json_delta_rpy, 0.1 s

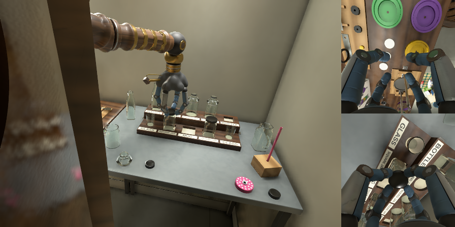R 652 -164 117, 4 -1 -100, 93 -36 4, 46, tips 0 -31 179, 32 0 179, 0 34 178, -33 0 179. L 575 355 167, 0 0 -100, -71 -71 0, 59, tips 0 39 179, 40 0 179, 0 -39 179, -39 0 179. Base. Camera -99 -190 493, 88 3 -47, 7 -99 7

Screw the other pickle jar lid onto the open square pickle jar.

{"right": {"position": {"x": -0.6, "y": -0.4, "z": -0.7}, "rotation": {"roll": -0.2, "pitch": 0.2, "yaw": 0.1}, "grip": 0.16}}
